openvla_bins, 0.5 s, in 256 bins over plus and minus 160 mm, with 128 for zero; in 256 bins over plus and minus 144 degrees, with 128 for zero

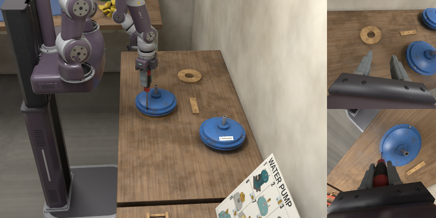R -72 -116 1594, -3 80 61, 48 -52 71, 31. L -55 -292 1867, 68 67 28, -26 59 -76, 48. Base. Camera 1080, 2 -79 -61

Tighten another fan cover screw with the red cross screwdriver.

131 127 129 126 172 162 4 128 128 128 128 128 128 131 128 128 128
